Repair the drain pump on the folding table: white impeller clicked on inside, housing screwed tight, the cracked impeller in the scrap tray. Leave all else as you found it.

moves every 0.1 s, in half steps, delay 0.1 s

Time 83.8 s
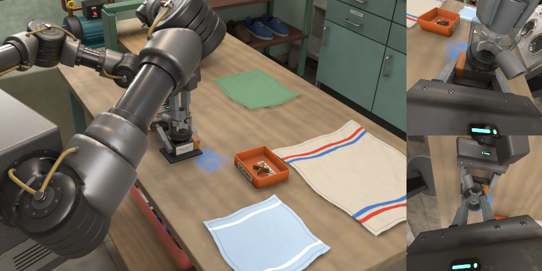C532 R483652515500600500570500571028e491570453 L485675514545541420413500451072e391620555

R500502500500612500500e500502500
R500502500500612500500e500500500
R500502500500612500500e502506501
R500502500500610500500
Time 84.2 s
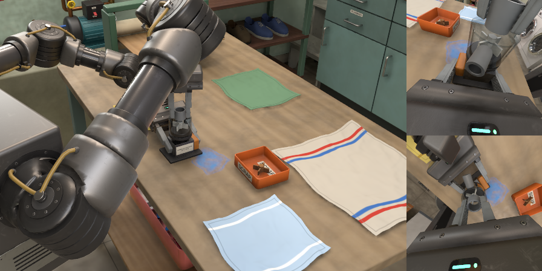C532 R483652515500600500600500501028e491570453 L485675514545541420413500451072e391620555

R500502500500600500500e502506501
R502502499500584500511
R502500499502550499500
hold
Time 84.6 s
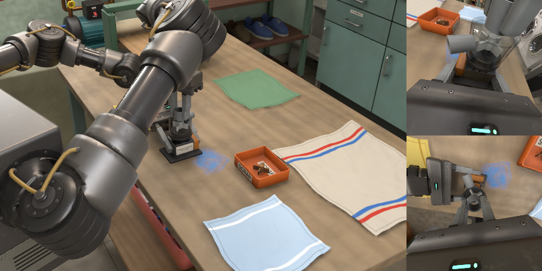C532 R483652515500600500578500437028e492572454 L485675514545541421413500451072e391620555

R502500499500504500500
R502500499500496500537
R500500500500468500500
R502500499500436500500
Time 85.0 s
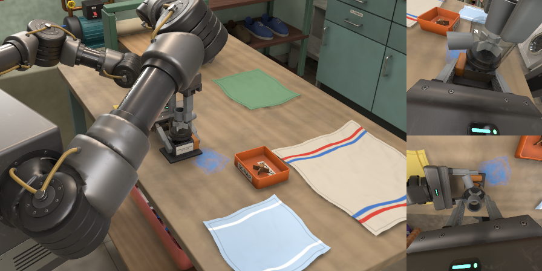C532 R483652515500600500572500431053e492572454 L485675514545541421413500451072e391620555

R502500499500410500500e488476493
R502500499500394500500
R499500498500386500500
R500500500500386500500
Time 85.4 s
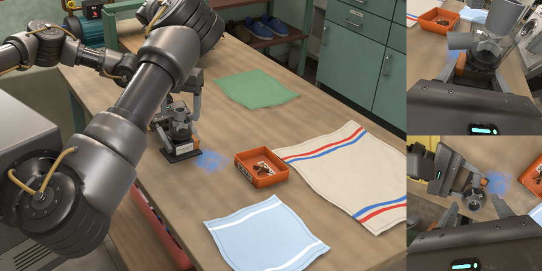C532 R483652515500600500598500480076e490569453 L485675514545541421413500451072e391620555

R502500499500386500500e479474493
R502500499500386500500
R501500498500386500500e488484495
R501500498500384500500e498496499
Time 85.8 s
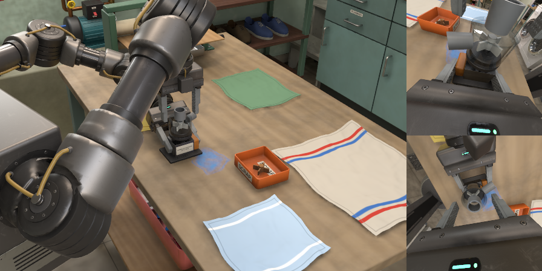C532 R483652515500600500583500556076e487564451 L485675514545541421413500451072e391620555

R502500499500386500500e502504501
R502500499500384500500e502504501
R502500499500386500500
R502500499500386500500e498498501
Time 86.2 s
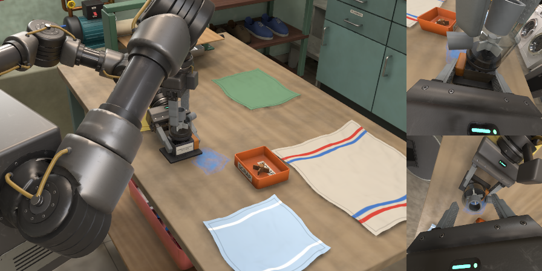C532 R483652515500600500517500599076e486564451 L485675514545541421413500451072e391620555

R502500499500386500500e501502502
R500502500500384500500e502504501
R502500499500386500500e498498501
R502500499500388500500e498498501
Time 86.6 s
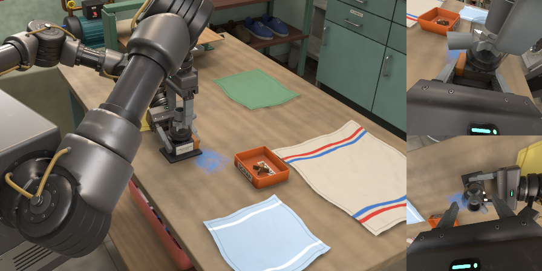C532 R483652515500600500441500581076e486563451 L485675514545541421413500451072e391620555

R502500499500400500500e502500499
R502502499500412500500
R502512499500432500500e507510502
R501522498500448500500e512516505
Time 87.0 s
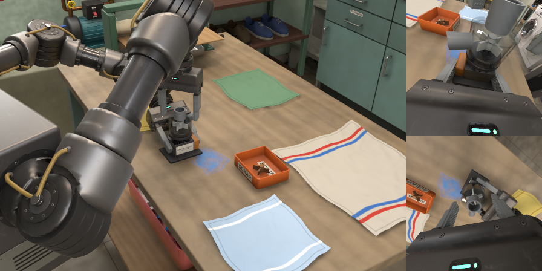C532 R483652515500600500403500523076e486563451 L485675514545541421413500451072e391620555

R502528499501462502500
R502524499500470500500
R501516498500482500500
hold
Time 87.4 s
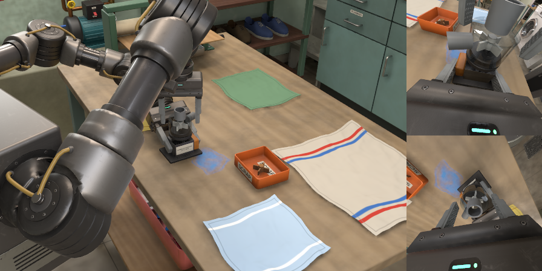C532 R483657515500600500400500493076e488566452 L485675514545541421413500451072e391620555

R502500499
R502500499500500500478
hold
hold
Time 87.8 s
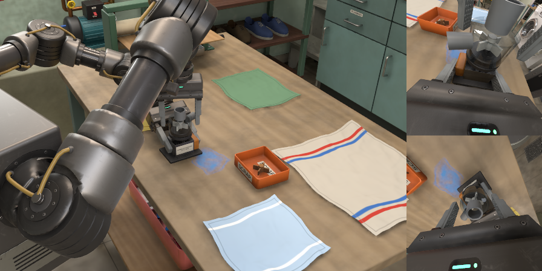C532 R483657515500600500401500490076e488566452 L485675514545541421413500451072e391620555

hold
hold
hold
hold
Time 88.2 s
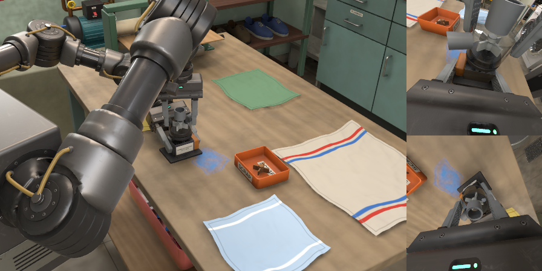C532 R483658515500600500401500490059e487566452 L485675514545541421413500451072e391620555

hold
R502500499500532500500
R502500499500564500500
R502500499500592500500
R502500499500604500500
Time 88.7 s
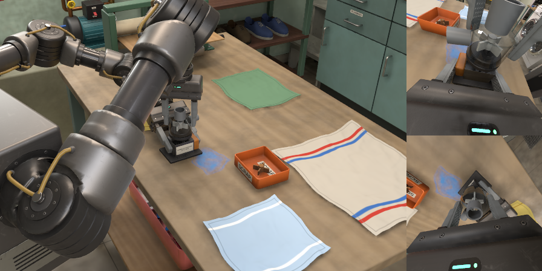C532 R483658514500600500402500518059e489567453 L485675514545541421413500451072e391620555

R502500499500614500500
R502500499500616500500
R502500499500614500500
R502500499500614500500e509514502
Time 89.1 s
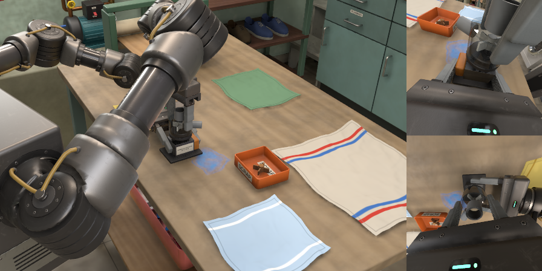C532 R483658515500600500443500582059e492573454 L486675514545541421413500451072e391620555

R504500499500614500500e502504499
R504500499500614500500e500500500
R504500499500614500500e500500500
R504500499499616498500e499498498
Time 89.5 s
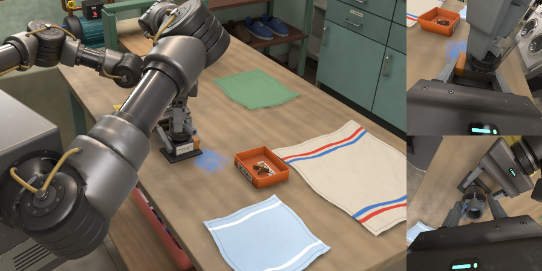C532 R483658515499600500517500598059e493575454 L486675514545541421413500451072e391620555

R503500497499616498500e498498501
R503500497499614498500e498498501
R503500497500614500500e500498500
R503500497500612500500e500500500
